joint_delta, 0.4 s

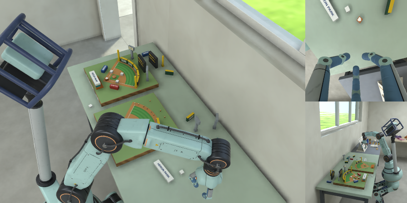R joints 47 13 81 10 82 13, 349 -327 161, -4 6 -100, 48 -88 -7, 35, tips 0 -26 147, 22 13 147, -22 13 147. Torso joints 109. Base. Camera -78 -582 1154, 41 54 -74, 79 -61 -1

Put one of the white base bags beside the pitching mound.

R346412656475379926501t500499500i500500500m500500500 B500500500
